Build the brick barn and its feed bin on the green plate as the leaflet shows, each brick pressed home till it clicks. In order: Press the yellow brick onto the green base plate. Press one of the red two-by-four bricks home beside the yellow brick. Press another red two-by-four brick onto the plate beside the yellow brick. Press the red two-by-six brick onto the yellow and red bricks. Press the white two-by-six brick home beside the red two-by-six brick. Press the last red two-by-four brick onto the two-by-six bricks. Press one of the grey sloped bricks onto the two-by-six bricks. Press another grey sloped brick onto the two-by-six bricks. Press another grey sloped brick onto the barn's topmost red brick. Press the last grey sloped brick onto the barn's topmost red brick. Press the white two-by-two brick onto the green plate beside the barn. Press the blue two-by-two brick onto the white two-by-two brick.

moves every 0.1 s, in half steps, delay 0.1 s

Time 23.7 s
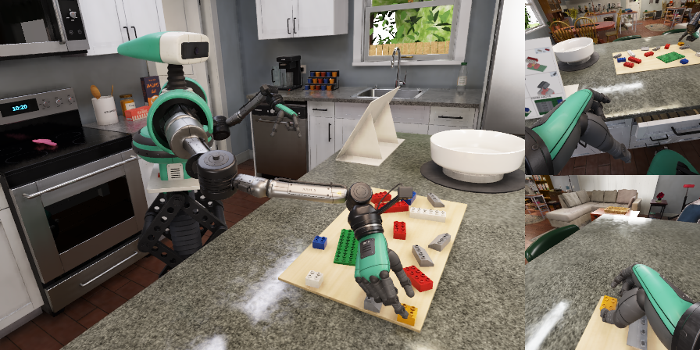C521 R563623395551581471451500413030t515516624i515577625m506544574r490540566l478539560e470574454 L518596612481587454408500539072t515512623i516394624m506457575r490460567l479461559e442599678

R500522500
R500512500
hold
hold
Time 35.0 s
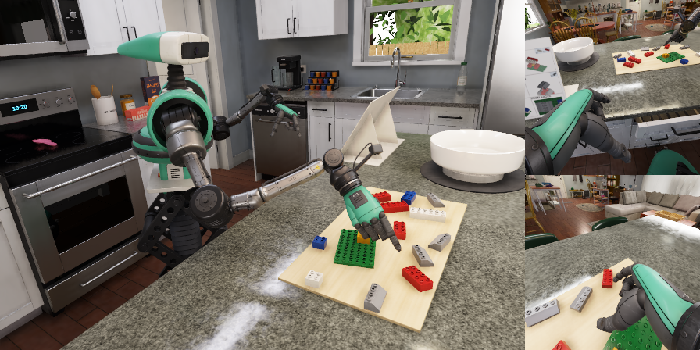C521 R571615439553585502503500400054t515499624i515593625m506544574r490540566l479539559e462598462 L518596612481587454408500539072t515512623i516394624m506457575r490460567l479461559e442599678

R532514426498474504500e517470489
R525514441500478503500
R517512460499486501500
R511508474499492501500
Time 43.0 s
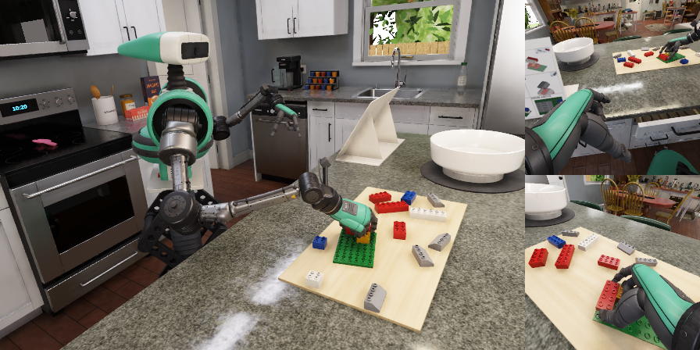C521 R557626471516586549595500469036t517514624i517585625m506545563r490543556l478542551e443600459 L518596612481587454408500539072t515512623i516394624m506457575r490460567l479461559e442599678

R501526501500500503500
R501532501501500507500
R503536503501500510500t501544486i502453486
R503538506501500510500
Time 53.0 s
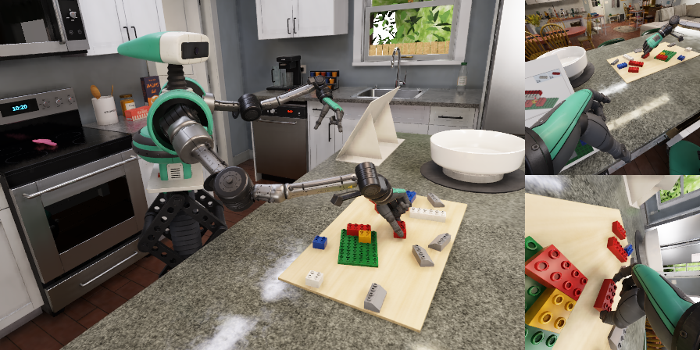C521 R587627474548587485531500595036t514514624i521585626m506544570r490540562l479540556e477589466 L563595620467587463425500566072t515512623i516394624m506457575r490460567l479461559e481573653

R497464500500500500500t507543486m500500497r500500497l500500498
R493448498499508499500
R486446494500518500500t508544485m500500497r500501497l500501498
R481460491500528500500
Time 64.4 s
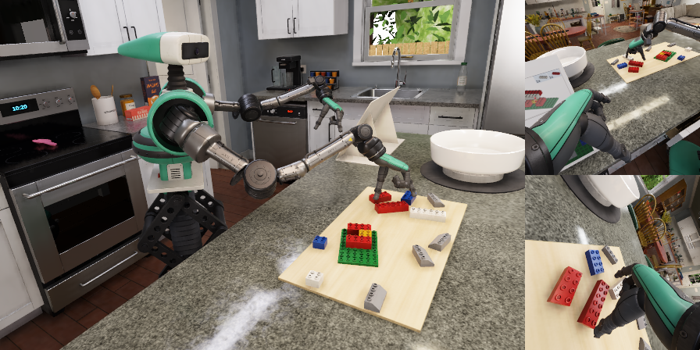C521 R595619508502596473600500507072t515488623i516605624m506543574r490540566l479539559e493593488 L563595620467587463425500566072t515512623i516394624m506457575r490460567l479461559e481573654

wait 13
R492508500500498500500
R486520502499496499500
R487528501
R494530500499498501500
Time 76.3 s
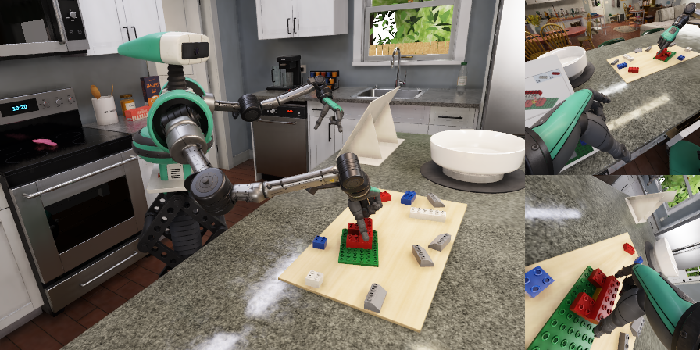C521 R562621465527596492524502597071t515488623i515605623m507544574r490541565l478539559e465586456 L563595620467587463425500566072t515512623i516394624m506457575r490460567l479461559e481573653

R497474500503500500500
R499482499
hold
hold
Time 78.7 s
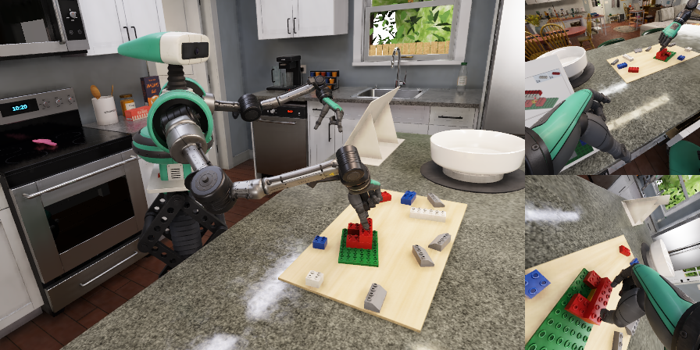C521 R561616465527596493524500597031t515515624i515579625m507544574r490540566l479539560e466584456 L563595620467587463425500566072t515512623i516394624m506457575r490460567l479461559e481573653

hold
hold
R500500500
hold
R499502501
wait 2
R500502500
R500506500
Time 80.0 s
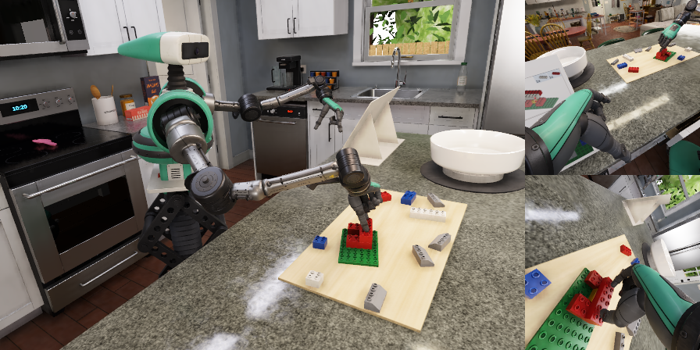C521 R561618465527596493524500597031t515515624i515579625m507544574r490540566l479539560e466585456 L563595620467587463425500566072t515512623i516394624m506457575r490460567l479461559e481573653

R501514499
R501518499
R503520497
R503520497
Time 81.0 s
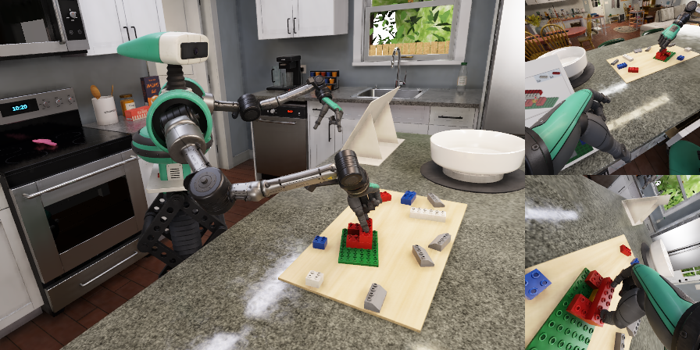C521 R561618466529595494525498597032t514514624i515578625m507544574r490540566l479539560e465586456 L562594620467587463425500566072t515512623i516394624m506457575r490460567l479461559e481573653

R501536499513498502500
R506538497510498502500t504500501
R510538496
R513538496t505501502
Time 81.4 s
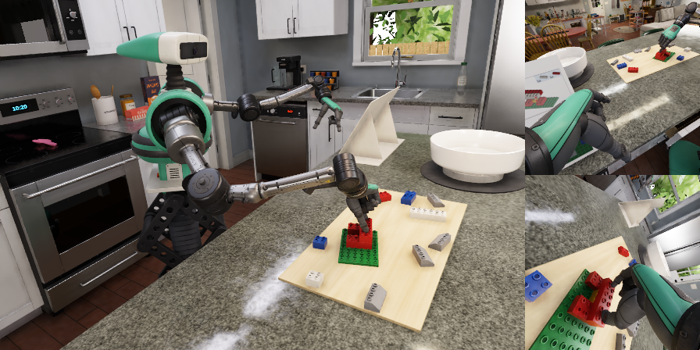C521 R561618466530595497525495597032t513514623i515579626m507544574r490540566l479539560e464587456 L562594620467587463425500566072t515512623i516394624m506457575r490460567l479461559e481573653

R513538496501498504500t505501502
R511538498493498507500t505501502i500500499
R510540496486498508500
R504538496487498507500
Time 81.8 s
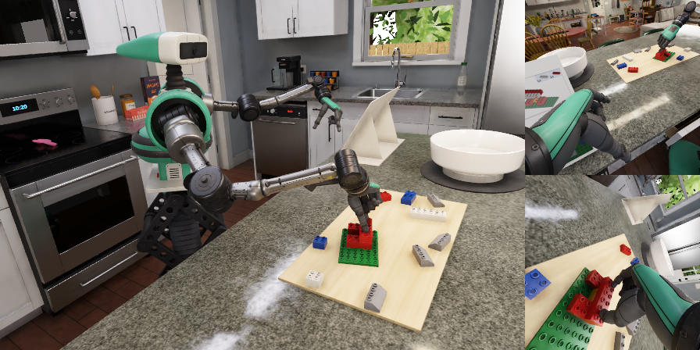C521 R562618466528596492525501597031t516515625i515578625m507544574r490540566l479539560e466586456 L561594621467587463425500566072t515512623i516394624m506457575r490460567l479461559e481573653

R502538496490500507500
R499538496t501501500
R497538494i502502502
R497538494503500503500
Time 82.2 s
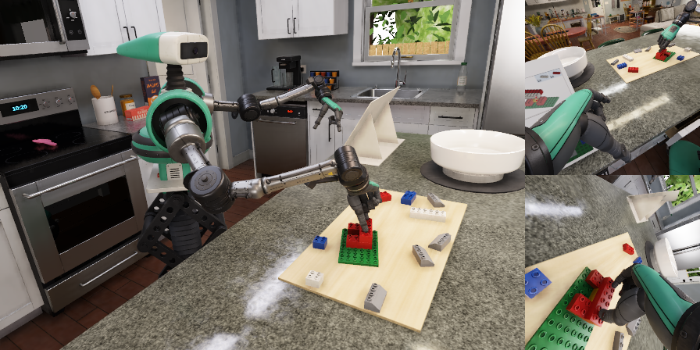C521 R561618466528595488524505597031t517514625i514578624m507544574r490540566l479539560e466585456 L562594621467587463425500566072t515512623i516394624m506457575r490460567l479461559e481573654

R497538494510500502500t501501499i503502502e493508501
R502538496508500503500t501501499i503502502
R507536496507500505500
R506530497504498504500
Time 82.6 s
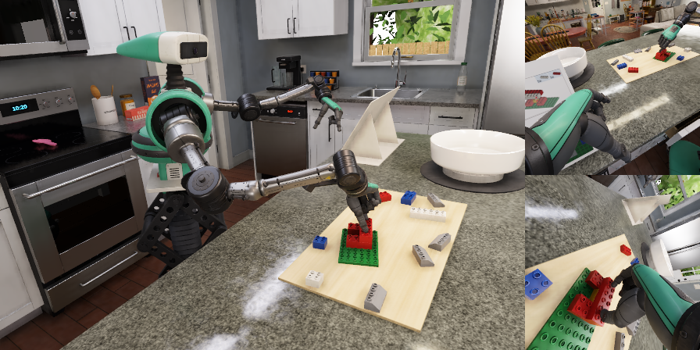C521 R561618466529595493525499597031t514515624i515579626m507544574r490540566l479539560e464585455 L562594620467587463425500566072t515512623i516394624m506457575r490460567l479461559e481573653

R506522497498498504500
R504514499i502501500
R501506499
R501500499
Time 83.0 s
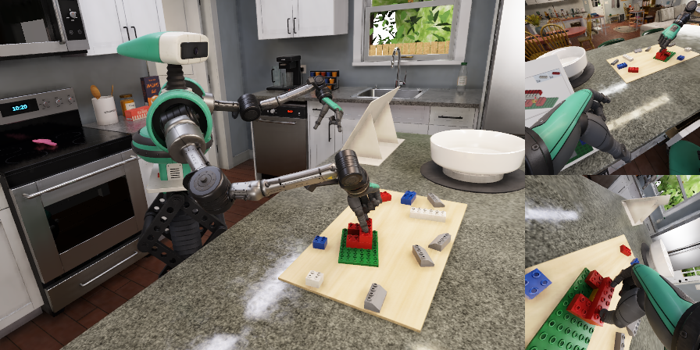C521 R561618465528596494524499597031t516515624i516579626m507544574r490540566l479539560e465585456 L562595620467587463425500566072t515512623i516394624m506457575r490460567l479461559e481573653

R500496500
R499494501t499500500i500501500
Ri499500500
Rt498499500
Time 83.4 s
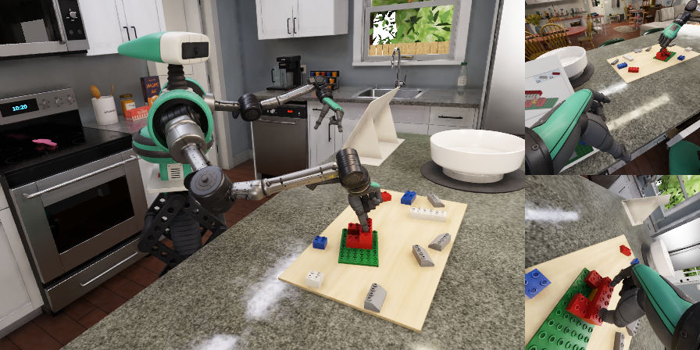C521 R562618465528596494524499597031t517516624i517580626m507544574r490540566l479539560e465584455 L563595620467587463425500566072t515512623i516394624m506457575r490460567l479461559e481573653

Rt499499500i499499499
hold
hold
R498480504500502503500
R495460510503508506500
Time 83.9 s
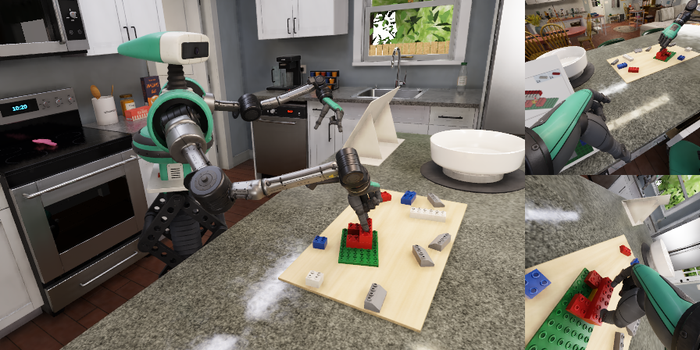C521 R561617466527596494524500597031t515515624i515579625m507544574r490540566l479539560e465584455 L563595620467587463425500566072t515512623i516394624m506457575r490460567l479461559e481573653

R491450522505516512500
R486450535506524519500
R481452542509528522500
R480454543510530523500
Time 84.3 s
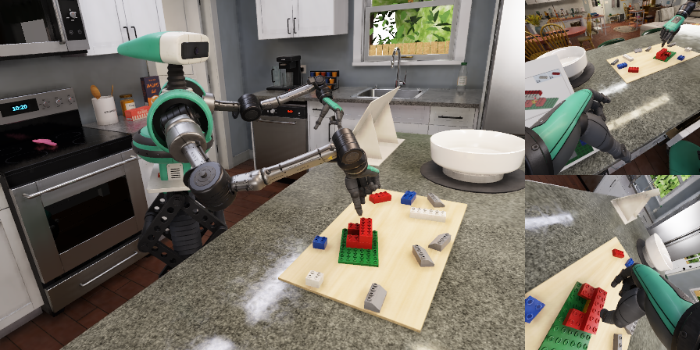C521 R559608470519598494535499594031t515515624i515579625m507544574r490540566l479539560e465581454 L563595620467587463425500566072t515512623i516394624m506457575r490460567l479461559e481573653

R481456542513530523500
R481458542515530522500
R481460542515530522500
R480462540516530520500
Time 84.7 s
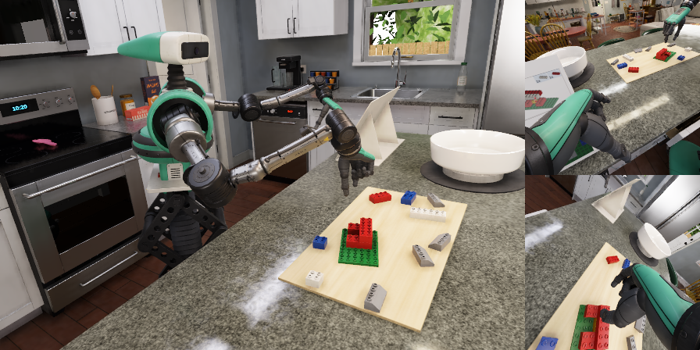C521 R554597480499600501557499582031t515515624i515579625m507544574r490540566l479539560e466579453 L563595620467587463425500566072t515512623i516394624m506457575r490460567l479461559e481573653

R480464540518530519500
R480466540518528519500
R480468540519528518500
R480470540521530516500
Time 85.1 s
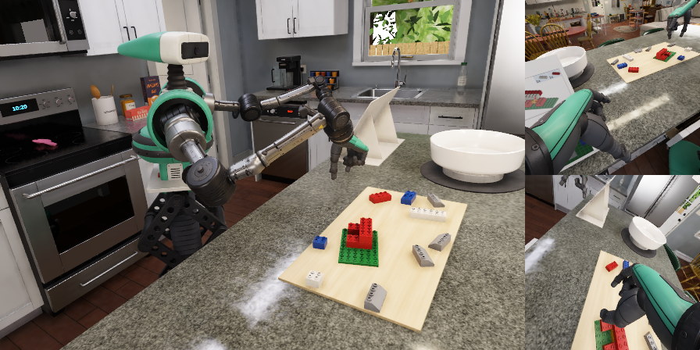C521 R549590489487598515573499568031t515515624i515579625m507544574r490540566l479539560e465578453 L563595620467587463425500566072t515512623i516394624m506457575r490460567l479461559e481573653

R477472540522530515500
R477474540521530514500
R479478539521528514500
R480482535521526511500e483516499
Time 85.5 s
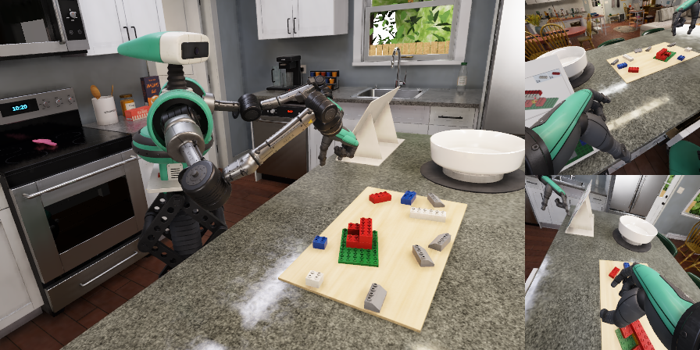C521 R544584498482593533587499550031t515515624i515579625m507544574r490540566l479539560e462580452 L563595620467587463425500566072t515512623i516394624m506457575r490460567l479461559e481573653

R483486529517522509500
R485488525515518508500
R489490518511512506500
R494494511507508505500
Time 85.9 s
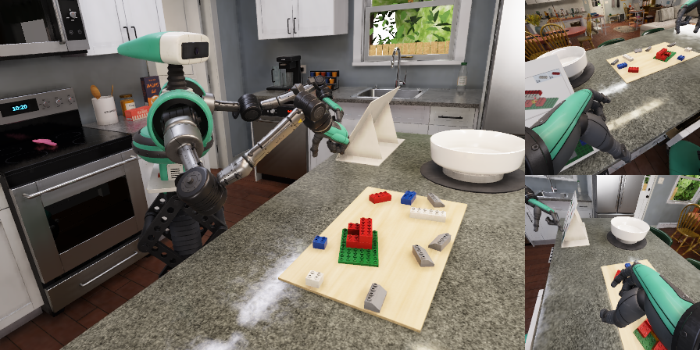C521 R541580505482586547593499536031t515515624i515579625m507544574r490540566l479539560e459583452 L563595620467587463425500566072t515512623i516394624m506457575r490460567l479461559e481573653

R497496506
hold
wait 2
B500500497
B500500492
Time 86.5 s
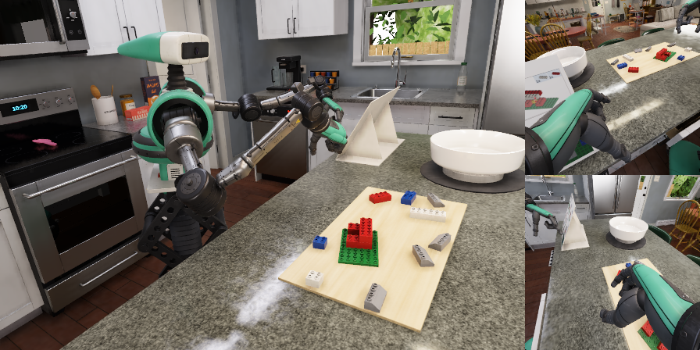C521 R540580506482585549594500533031t515515624i515579625m507544574r490540566l479539560e458584453 L563595620467587463425500566072t515512623i516394624m506457575r490460567l479461559e481573653

B500500486
B500500480
B500501474
B500501468
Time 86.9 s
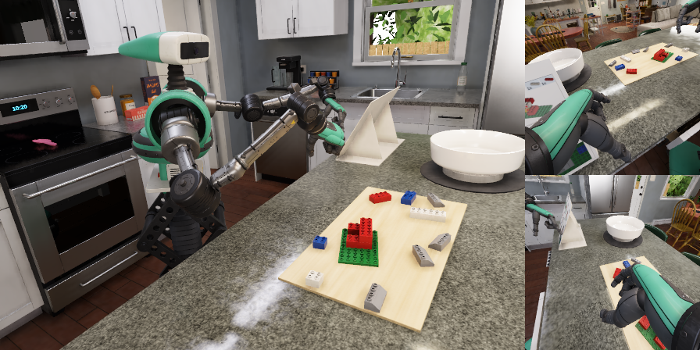C521 R538580501484585550595500530031t515515624i515579625m507544574r490540566l479539560e454584451 L564595615465587464428500569072t515512623i516394624m506457575r490460567l479461559e484573651

B500501463
B500500457
B500500452
B499501447
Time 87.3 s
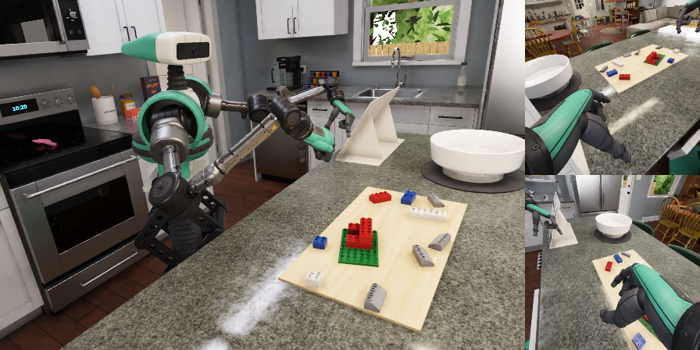C521 R530580489490585551598500519031t515515624i515579625m507544574r490540566l479539560e441584448 L568595599462587468436500576072t515512623i516394624m506457575r490460567l479461559e493573644

B499501443
B500501438
B500501434
B500501430
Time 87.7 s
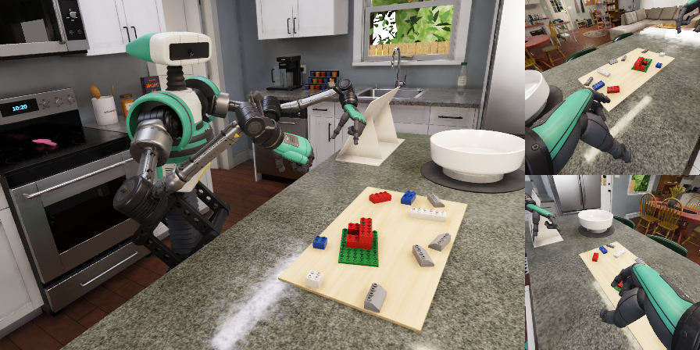C521 R516580474497585552600500505031t515515624i515579625m507544574r490540566l479539560e420584447 L571595577457587474447500585072t515512623i516394624m506457575r490460567l479461559e504573631

B500501427
B500501424
B499501421
B499501419
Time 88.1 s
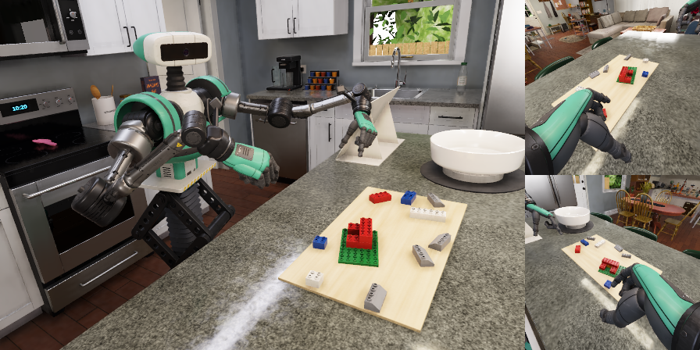C521 R494580456508585552599500484031t515515624i515579625m507544574r490540566l479539560e393584450 L569595545453587484466500594072t515512623i516394624m506457575r490460567l479461559e515573611

B500502417
B500502415
B500501414
B500501414
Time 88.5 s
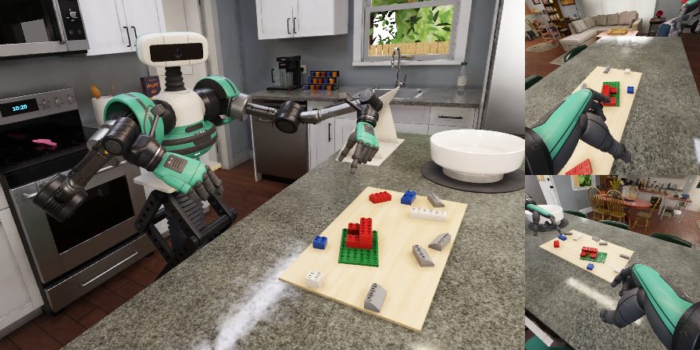C521 R460580441522585547590500457031t515515624i515579625m507544574r490540566l479539560e365584461 L556595506450587497494500600072t515512623i516394624m506457575r490460567l479461559e522573587

B500501413
B499501413
B499501414
B500502415
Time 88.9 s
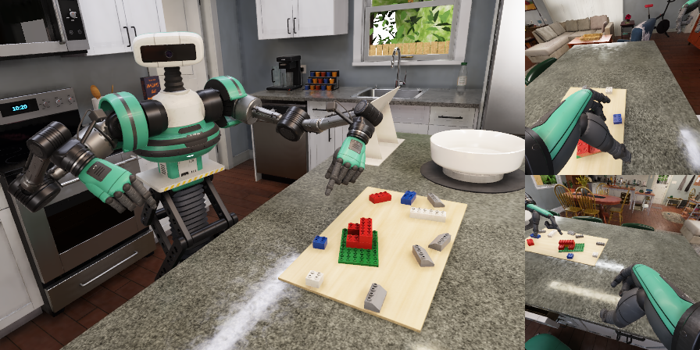C521 R430580435532585541578500438031t515515624i515579625m507544574r490540566l479539560e338584479 L538595477451587509516500599072t515512623i516394624m506457575r490460567l479461559e523573560

B500502416
B500501417
B500501419
B500501422
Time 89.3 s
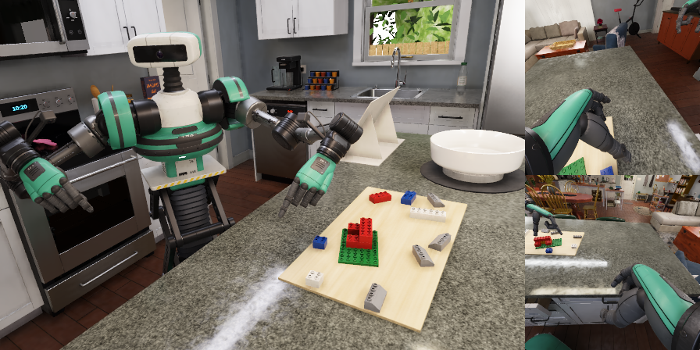C521 R392580438543585530558500418031t515515624i515579625m507544574r490540566l479539560e318584503 L508595448455587522543500590072t515512623i516394624m506457575r490460567l479461559e517573535

B499501426
B499501429
B500501432
B500501436
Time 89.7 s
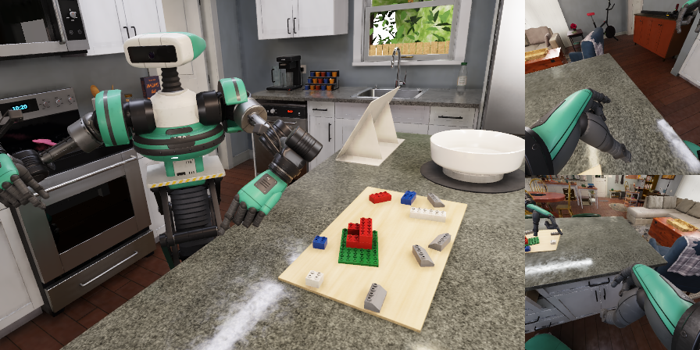C521 R366580447548585521541500409031t515515624i515579625m507544574r490540566l479539560e305584528 L481595433461587530560499580072t515512623i516394624m506457575r490460567l479461559e507573515

B500501440
B500501445
B500501449
B500501454
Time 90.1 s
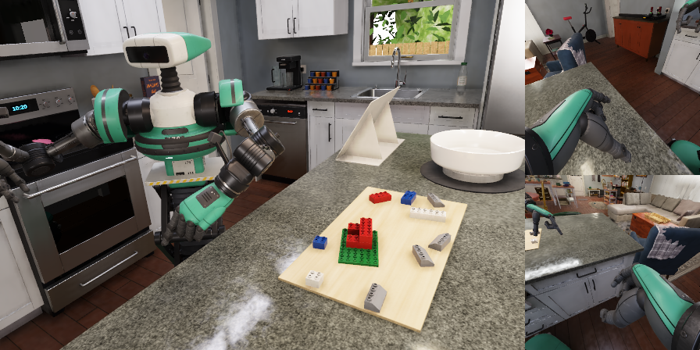C521 R342580461551585511521500402031t515515624i515579625m507544574r490540566l479539560e299584549 L452595424468587538576500566072t515512623i516394624m506457575r490460567l479461559e496573500

B500500460
B500500466
B499500471
B500501476
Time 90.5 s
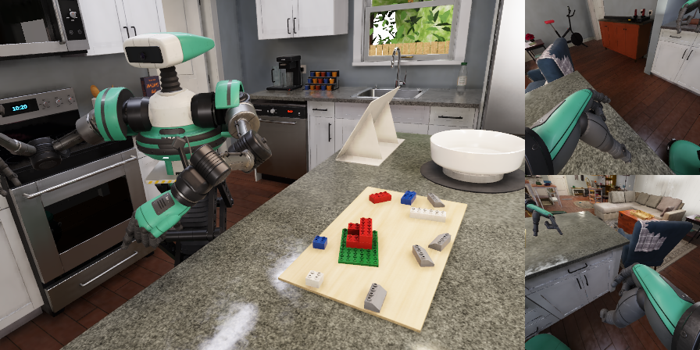C521 R329580472552585505509500400031t515515624i515579625m507544574r490540566l479539560e298584564 L433595421473587541583500556072t515512623i516394624m506457575r490460567l479461559e486573491

B500501482
B500500489
B500500495
hold
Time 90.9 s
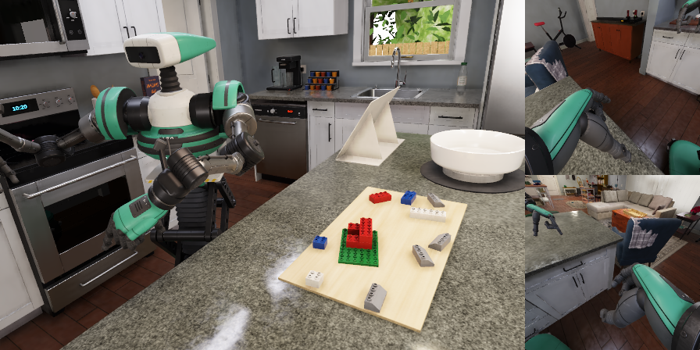C521 R323580477552585502503500400031t515515624i515579625m507544574r490540566l479539560e298584571 L425595421475587543586500551072t515512623i516394624m506457575r490460567l479461559e482573488

hold
hold
hold
hold
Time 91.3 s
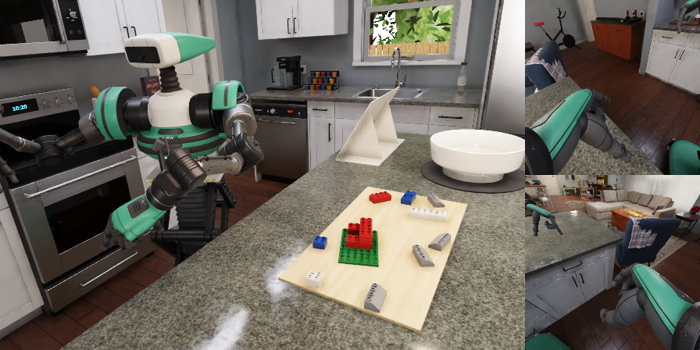C521 R323580477552585502503500400031t515515624i515579625m507544574r490540566l479539560e298584571 L425595421475587543586500551072t515512623i516394624m506457575r490460567l479461559e482573488

R513502499500492500500 L521500508497494497500
R530506497500484500500 L546500517495486494500
R550512495500474503500 L574502530493476493500
R564516495500468503500 L592502537492472491500
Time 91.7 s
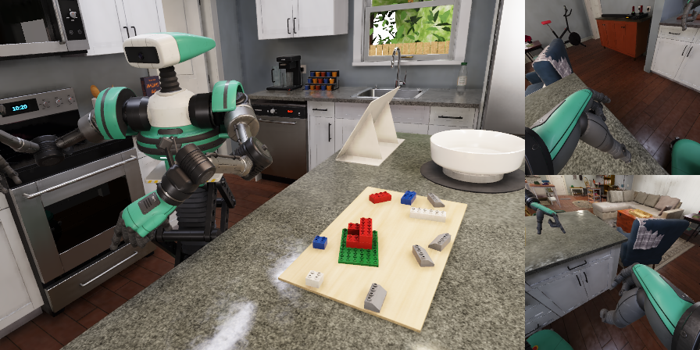C521 R327581477552585506511500401031t515515624i515579625m507544574r490540566l479539560e297584570 L431595423475589539582499557072t515512623i516394624m506457575r490460567l479461559e488577490

R568522494499464501500 L602502542490468490500
R570530493499462501500 L603502544489468488500
R567536493500462500500 L603502544489468488500
R563538494500466500500 L603502544489466488500
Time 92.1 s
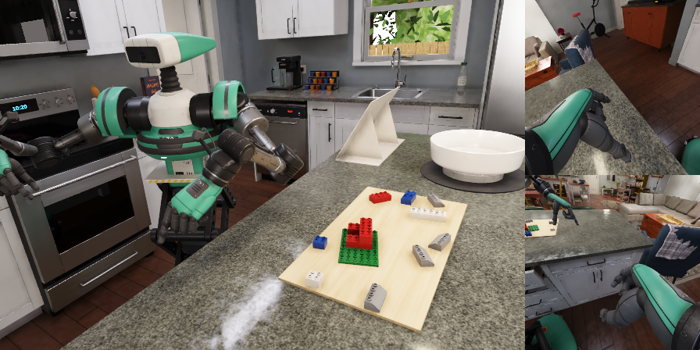C521 R342586476546586519538500407031t515515624i515579625m507544574r490540566l479539560e298583563 L453596431474593525566498575072t515512623i516394624m506457575r490460567l479461559e510587503

R555536495499470501500 L603504544491466487500
R545532496499476501500 L603504544491468487500
R531522498500484500500 L602506542493468487500
R518514499500490500500 L602508542496468484500
